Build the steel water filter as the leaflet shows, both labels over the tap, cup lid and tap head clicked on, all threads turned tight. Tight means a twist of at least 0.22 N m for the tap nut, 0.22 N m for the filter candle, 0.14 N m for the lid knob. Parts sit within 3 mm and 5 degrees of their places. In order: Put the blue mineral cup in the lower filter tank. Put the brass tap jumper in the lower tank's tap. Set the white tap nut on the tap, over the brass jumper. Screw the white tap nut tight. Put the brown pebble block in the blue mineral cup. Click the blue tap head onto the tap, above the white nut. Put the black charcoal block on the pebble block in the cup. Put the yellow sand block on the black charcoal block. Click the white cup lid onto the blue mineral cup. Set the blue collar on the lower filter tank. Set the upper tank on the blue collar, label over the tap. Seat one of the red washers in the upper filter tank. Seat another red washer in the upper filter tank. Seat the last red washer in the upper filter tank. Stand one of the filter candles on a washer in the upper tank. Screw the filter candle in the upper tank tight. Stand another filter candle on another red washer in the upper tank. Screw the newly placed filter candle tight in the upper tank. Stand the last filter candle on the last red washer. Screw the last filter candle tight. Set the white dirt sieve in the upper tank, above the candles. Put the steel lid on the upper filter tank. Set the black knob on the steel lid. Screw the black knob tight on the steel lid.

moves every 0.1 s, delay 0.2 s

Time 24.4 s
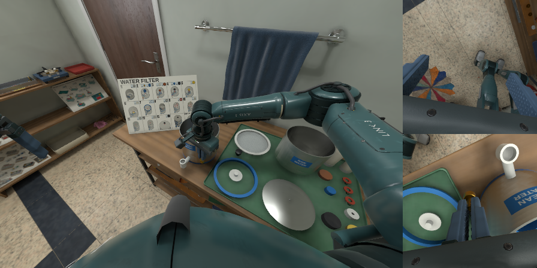C545 R489614330500600500426500567006e565545319 L388569294499600501595501531110e363535227 E492545

R467504506
R483503504
hold
hold
hold
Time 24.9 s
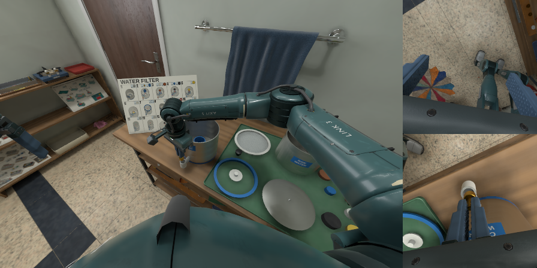C545 R476615332500600500426500567006e550547319 L388569294499600501595501531110e363535227 E492545

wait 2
R501501500
R503503500
R503504500
R502505500
R501505500
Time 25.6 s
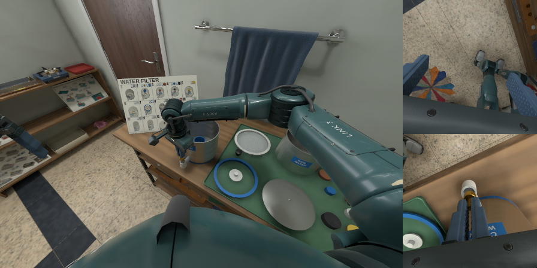C545 R477616332499600500426499567006e551547319 L388569294499600501595500531110e363536227 E492545

R500505500
R500505500
R500506500
R500505500
R500505500
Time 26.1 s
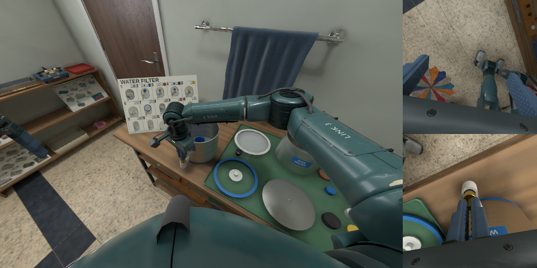C545 R478619332500600500426499567006e551549319 L388569294499600501595500531110e363536227 E492545

R500505500
R500506500
R500505500
R500505500
R500505500
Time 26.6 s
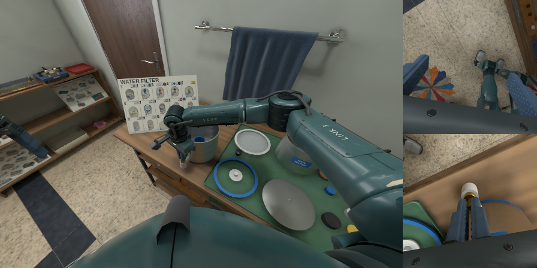C545 R478621332500600500426499567006e551550319 L388569294499600501595500531110e363536227 E492545

hold
R500500500
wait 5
R500500500500500500516
R501500500
hold
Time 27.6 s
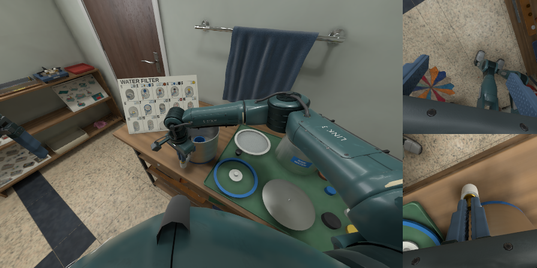C545 R478622332500600500426499567009e550551319 L388569294499600501595500531110e363536227 E492545

hold
hold
R500492500
R501482499
R511479495500502500500
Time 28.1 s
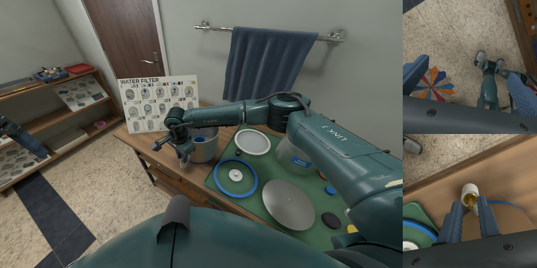C545 R478621332500600500426500567022e551550319 L388569294499600501595500531110e363535227 E492545

R526483490500505500531
R543491486500509500500
R554498483500512500500
R561502485499516500500
R564504489499520499500
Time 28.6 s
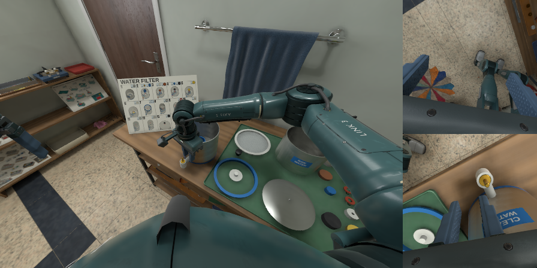C545 R491614327499600501433499574036e569545318 L388569294499600501595500531110e363536227 E492545

R565506493499522499500
R565506495500523500500
R565506496500524500500
R566506496499525499500e553495461
R565506496499524499500
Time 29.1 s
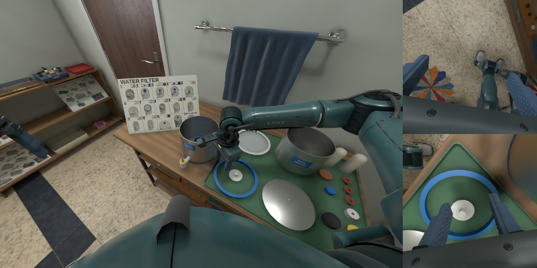C545 R525616323499600501465499594053e600545304 L388569294499600501595500531110e363536227 E492545

R565505496500524500500
R566505495500524500500
R564505493500523500500
R564505490499524499500
R564505486500524499500
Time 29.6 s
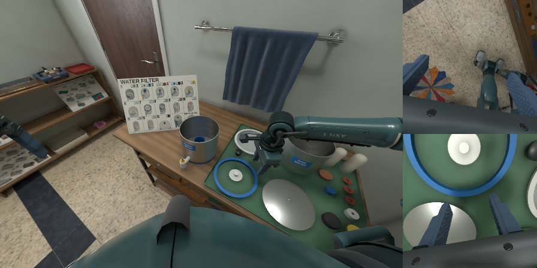C545 R563619320499600501514500599053e623543279 L388569294499600501595500531110e363535227 E492545

R563506480500524500500
R561506474500525500500
R558507470500525499500
R555508468500524499500e504494447
R555509466500524500500e501496449
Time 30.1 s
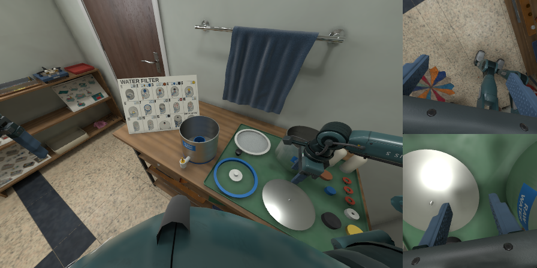C545 R592622311500600500552500585053e631540249 L388569294499600501595500531110e363535227 E492545

R553510465500524500500e497495453
R552511465500524500500e495493460
R552513465499523500500e494494468
R543513472500519500500e495496478
R531512480500514499500e497499487
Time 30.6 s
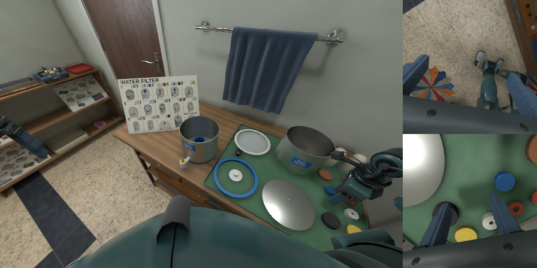C545 R624629291500600500586500550053e630537225 L388569294499600501595500531110e363536227 E492545

R517507489500508499500
R506503496
hold
hold
hold
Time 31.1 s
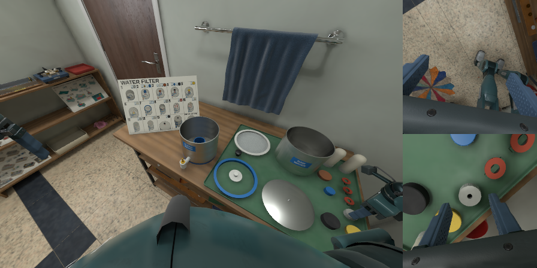C545 R632632286500600500592500538053e629537222 L388570294499600501595501531110e363536227 E492545

hold
R500503501
R500508501
R501512501
R501513500
R500512500
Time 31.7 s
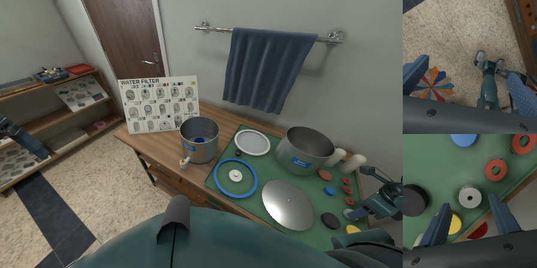C545 R632635286500600500592500538053e630538224 L388570294499600501595500531110e363536227 E492545

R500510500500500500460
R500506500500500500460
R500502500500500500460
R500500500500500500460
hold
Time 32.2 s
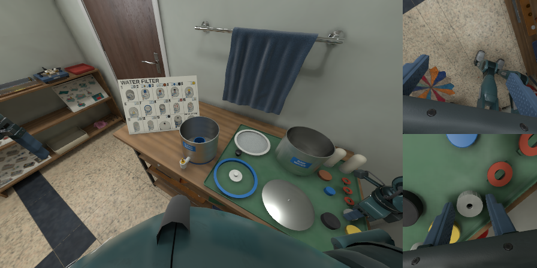C545 R632640286500600500592500538036e630538226 L388570294499600501595500531110e363536227 E492545

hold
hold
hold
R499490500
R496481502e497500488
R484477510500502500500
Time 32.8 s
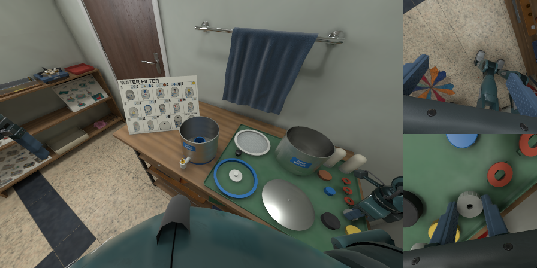C545 R632637286500600500592500538034e630538226 L388570294499600501595501531110e363536227 E492545

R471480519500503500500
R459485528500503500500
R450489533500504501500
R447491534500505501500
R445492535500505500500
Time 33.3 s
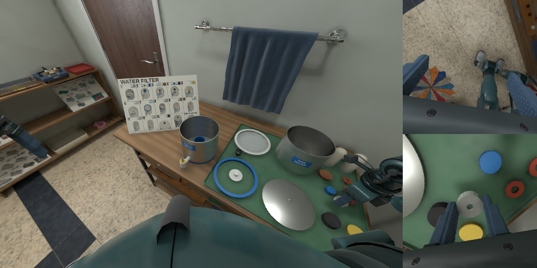C545 R616628297500600500594500534034e631538232 L388569294499600501595501531110e363535227 E492545

R446493534500505500500
R445493533500504501500
R443493530501504501500
R441493525500505500500
R440493520500505500500e482504556
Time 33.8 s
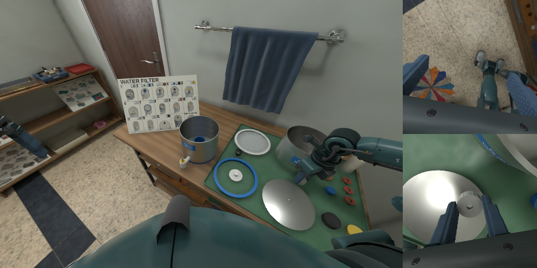C545 R586623314500600500597500526034e630542259 L388569294499600501595501531110e363535227 E492545

R438493516500505501500e478501554
R437493513501505501500e473499553
R437493509500505501500e468501551
R437493508500504501500
R437493508500504501500
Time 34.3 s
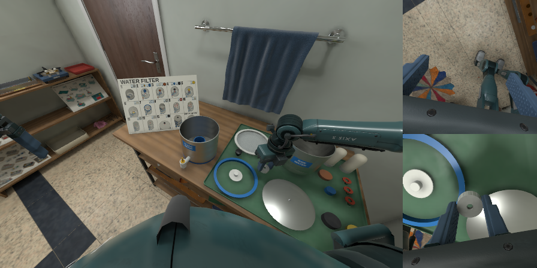C545 R553620322500600500599500517034e617543288 L388569294499600501595501531110e363535227 E492545

R436493508500505500500
R437493508500505500500
R437493508500505501500
R436493508500505501500e444499530
R437493507500504500500
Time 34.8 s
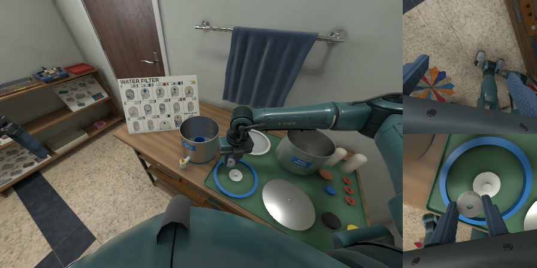C545 R516616326500600499600500507034e592545310 L388569294499600501595501531110e363536227 E492545

R438493508501504500500
R438495509501505501500
R440497510500504501500
R451500509500503501500
R466502507501502501500
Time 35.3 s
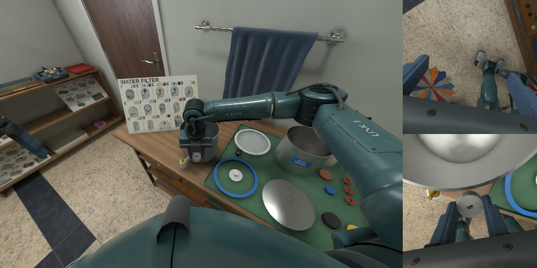C545 R487613330501600499600499500034e560546319 L388569294499600501595501531110e363535227 E492545

R484502504
R496501502
R500501501500501500500
hold
hold
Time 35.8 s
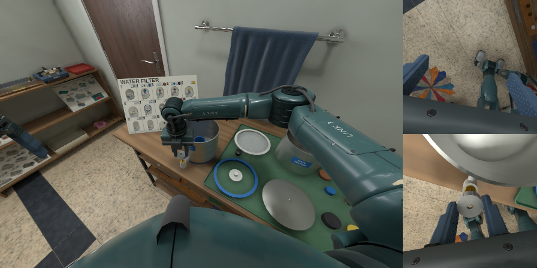C545 R477614332500600500600500498034e551547319 L388569294499600501595501531110e363535227 E492545

hold
R501502501
R501505501
R501506501
R501506500
R500505500
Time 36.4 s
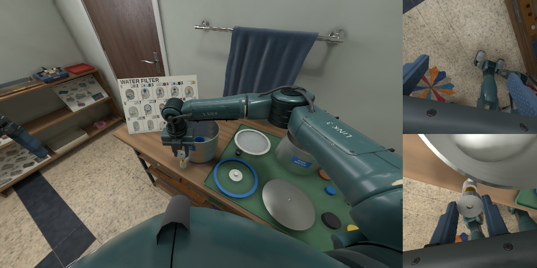C545 R478616332500600500600500497034e551548319 L388569294499600501595500531110e363536227 E492545

R500505500
R500505500
R500506500
R500506500
R500505500
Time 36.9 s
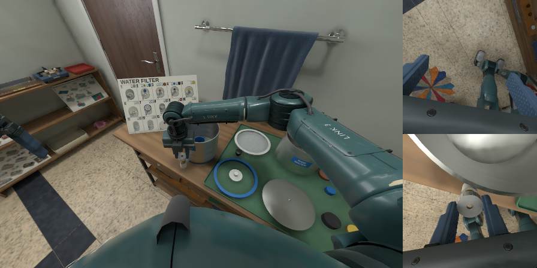C545 R478618332500600500600500497034e551549319 L388569294499600501595500531110e363536227 E492545

R500505500
R500506500
R500506500
R500505500
R500505500
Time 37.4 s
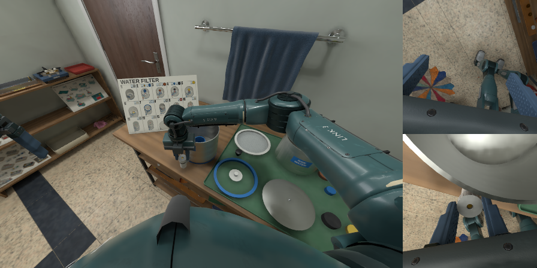C545 R478622332500600500600500497034e550551319 L388569294499600501595500531110e363536227 E492545

R500506500
R500506500
R500506500
hold
hold
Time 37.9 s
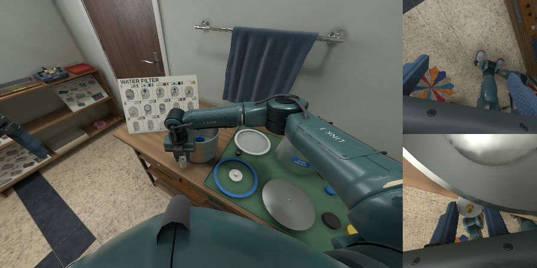C545 R478624332500600500600500497034e550553319 L388569294499600501595500531110e363535227 E492545

R500500500
hold
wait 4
R501500500500518500506
R501500500500537500500
R501501500500549500500
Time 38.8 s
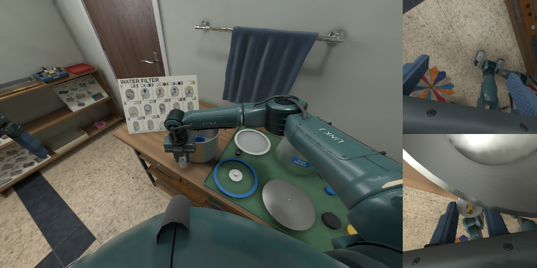C545 R478625332500600500598500480034e550553319 L388569294499600501595500531110e363536227 E492545

R501501500500554501500
R501501500500556501500
R501501500500550500510
R500500500500510500504
R499499500501469500500
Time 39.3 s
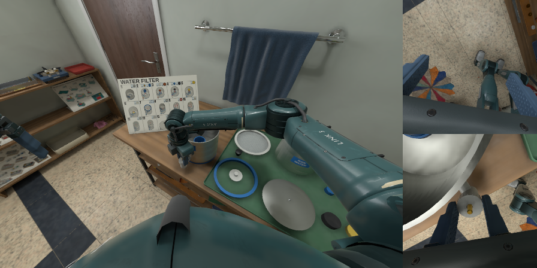C545 R478625332500600500546499411044e551555318 L388569294499600501595501531110e363535227 E492545

R499499500501448500500
R500499500500443499500
R500500500500443499500
R499500500500451500493
R500500500500489500500
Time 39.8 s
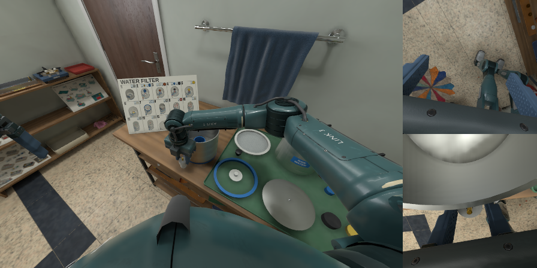C545 R478625332500600500599500485035e550553319 L388569294499600501595500531110e363535227 E492545

R500500500500531500500
R500500500500553501500
R500500500500557501496e500501500
R500500500500557501500
R500500500500549501510
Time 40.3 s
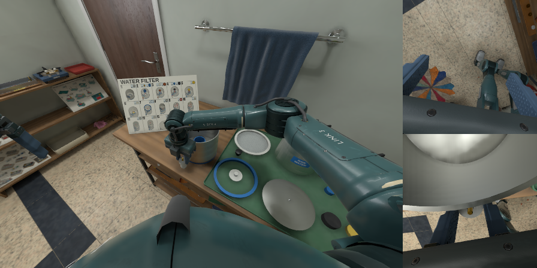C545 R478625332500600500577500436034e550554318 L388569294499600501595501531110e363535227 E492545

R499500500500511500504
R500500500500469500500
R500500500500447500500
R500500500500443499500
R500500500500443499500
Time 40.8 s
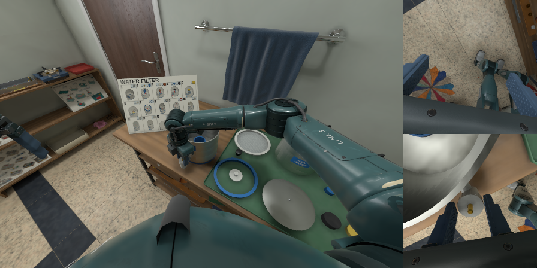C545 R478625332500600500579500439038e551554319 L388569294499600501595500531110e363535227 E492545

R500500500500451500493
R500500500500489500500
R500500500500532500500
R500500500500553501500
R500500500500557501496
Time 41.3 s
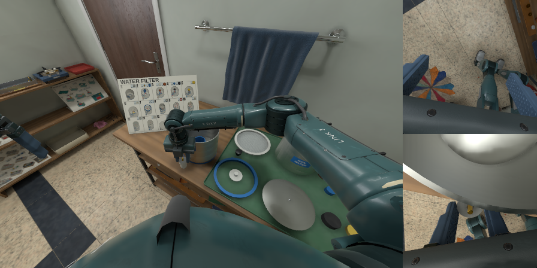C545 R478625332500600500593500464034e550553319 L388569294499600501595501531110e363535227 E492545

R500500500500556500500
R500500500500549500510
R500500500500511500504
R500500501500469500500e500494501
R500500500500448500500
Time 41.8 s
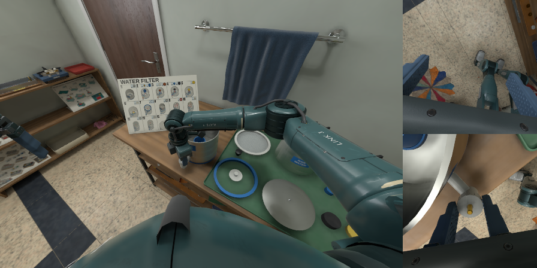C545 R478625332500600500557500418040e551555318 L388569294499600501595500531110e363535227 E492545

R500500500500443500500
R500500500500442500500
R500500500500450500493
R500500500500490500500
R500500500500532500500
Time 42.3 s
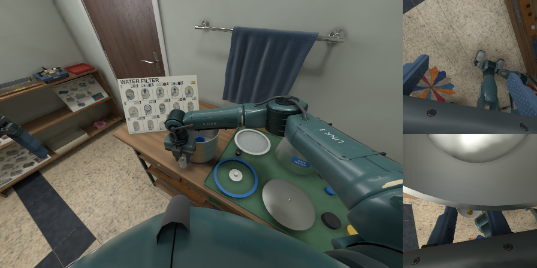C545 R478625332500600500600500494034e550553319 L388569294499600501595501531110e363536227 E492545

R500500500500553500500
R500500500500557500497
R499500500500556500500
R499500500500549501505
R499500500500511501500
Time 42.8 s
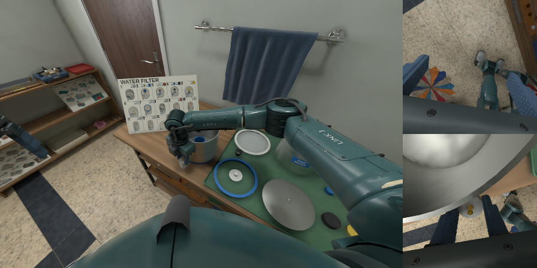C545 R478625332500600500556500417034e550555318 L388569294499600501595501531110e363536227 E492545

R500500500500469500500
R500500500500447499500
R500500500500444499500
R500500500500443499500
R500500500500450500493
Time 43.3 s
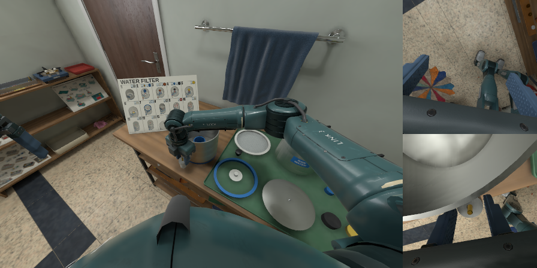C545 R478625332500600500590500456039e550554318 L388569294499600501595500531110e363536227 E492545

R500500500500490500500e499495501
R501500500500532500500
R501500500500552500500
R501500500500556501500
R500500500500558501497
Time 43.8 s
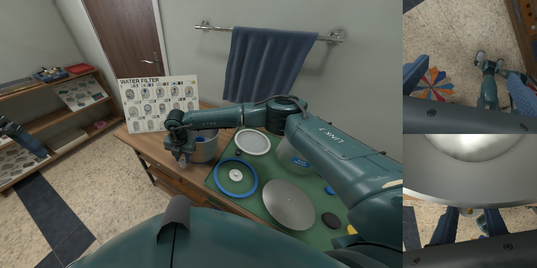C545 R478625332500600500584500446034e550553319 L388569294499600501595500531110e363535227 E492545

R500500500500550500510
R500500500500511500505
R500500500500468500500
R500500500500447500500
R500500500500444499500
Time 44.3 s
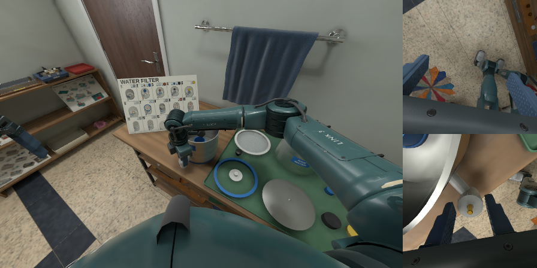C545 R478625332500600500565500424039e550554318 L388569294499600501595500531110e363535227 E492545

R500500500500443499500
R500500500500450500492
R500500500500489500500
R500500500500531500500
R500500500500553501500
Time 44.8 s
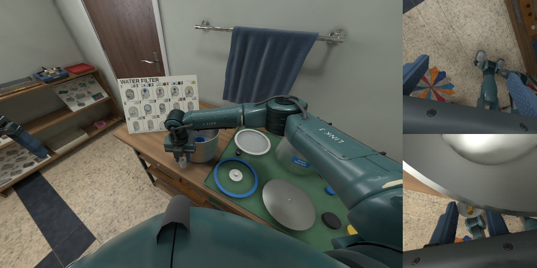C545 R478625332500600500600500491035e550553319 L388569294499600501595500531110e363535227 E492545

R500500500500557501500
R500500500500557501500
R500500500500550501510e500501500
R499500500500510500504
R499500500500468500500
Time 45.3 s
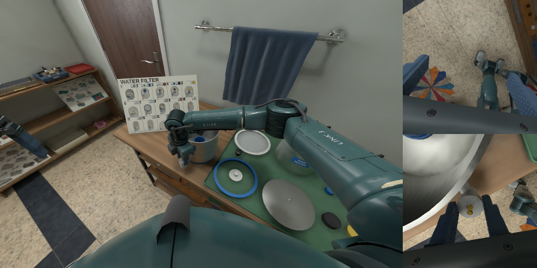C545 R478625332500600500549500413038e551555318 L388569294499600501595500531110e363535227 E492545

R500500500500448500500
R501500500500444500500
R500500500500448499500
R500500500500455499500
R500500500500473500500
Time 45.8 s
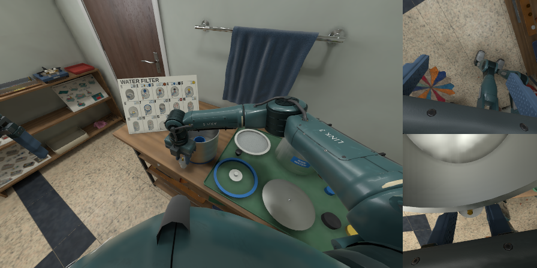C545 R478625332500600500597500474038e550553319 L388569294499600501595501531110e363536227 E492545

hold
hold
R500500500500500500500
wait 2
R499500500500519500493
R499500500500538500500
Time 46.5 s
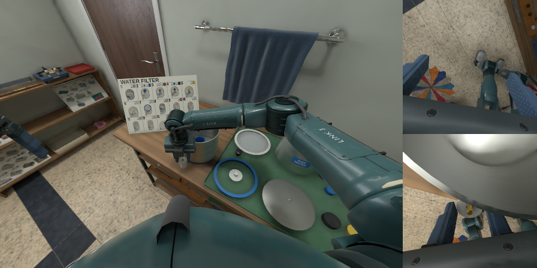C545 R478625332500600500600500498038e550553319 L388569294499600501595500531110e363536227 E492545

R500500500500549501500
R500500500501553501500
R500500500500557500500
R499500500500550500505
R499500500500511500500
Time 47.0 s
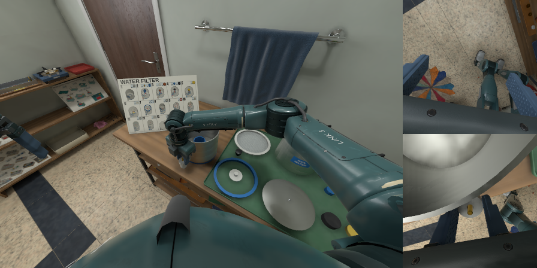C545 R478625332500600500556500417034e550555318 L388569294499600501595501531110e363536227 E492545

R500500500500469500500
R500500500500447500500
R500500500500443500500
R500500500500443499500
R500500500500451499492
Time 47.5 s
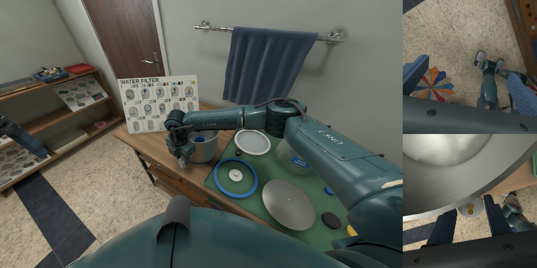C545 R478625332500600500594500467039e550554318 L388569294499600501595501531110e363535227 E492545

R500500500500489500500e498496501
R500500500500531501500
R500500500500553501500
R500500500500558501500
R500500500500557501497
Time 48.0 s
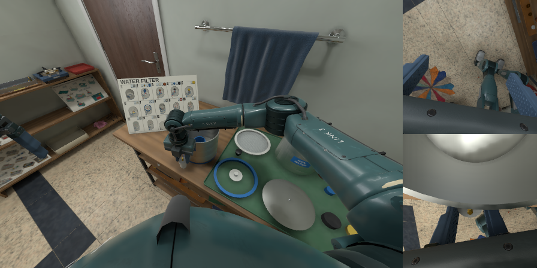C545 R478625332500600500589500455034e550553319 L388569294499600501595500531110e363535227 E492545

R500500500500550501505
R500500500500511500500
R500501500500468499500
R500500500500447500500
R500500500500443500500
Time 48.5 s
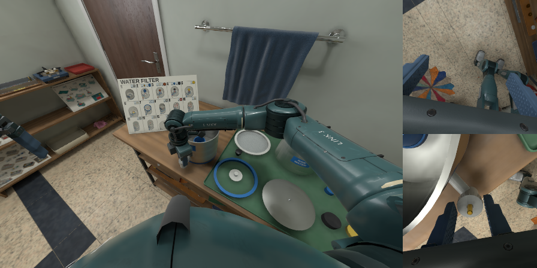C545 R478625332500600500565500424039e550555318 L388569294499600501595500531110e363535227 E492545

R500500500500443500500
R499500500500451500492
R500500501500490500500
R500500501500532500500
R500500500500553500500e500500500
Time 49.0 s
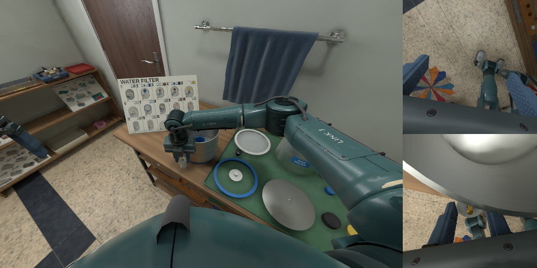C545 R478625332500600500599500484034e550553319 L388569294499600501595500531110e363535227 E492545

R500500500501557500500
R500500500500558500500
R500500500500550501510
R500500501500511501505
R500500500500468500500
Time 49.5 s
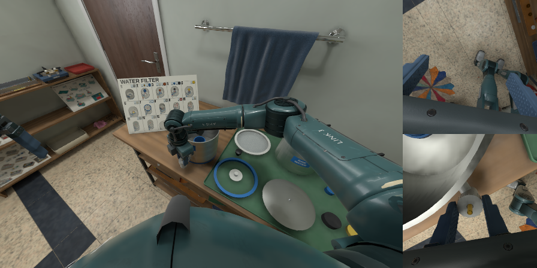C545 R478625332500600500549500413039e550554318 L388569294499600501595500531110e363535227 E492545

R500500500500448499500
R500500499500444499500
R500500500500442500500
R500500500500450500492
R500500500500490500500
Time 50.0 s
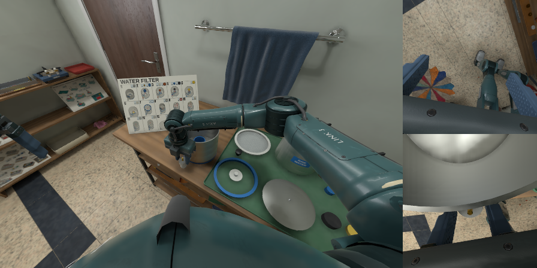C545 R478625332500600500599500486035e550553319 L388569294499600501595500531110e363535227 E492545

R500500500500532500500
R500500500500553500500
R500500500500557500496
R500500500500557501500
R500500500500549501510
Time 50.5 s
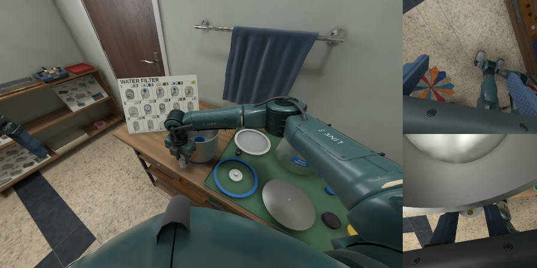C545 R478625332500600500577500437034e550554318 L388569294499600501595501531110e363535227 E492545

R500500500500510500504
R500500500500469500500e499494501
R499500500500447500500
R500500500500444500500
R500500500500443499500
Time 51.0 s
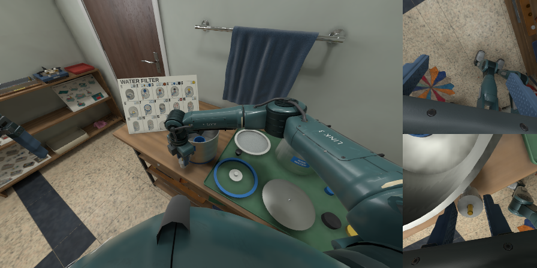C545 R478625332500600500579500439038e550554319 L388569294499600501595500531110e363536227 E492545

R500500501501451499493
R500500500500490500500
R500500500500532501500
R500500500500553501500
R500500500500556501497
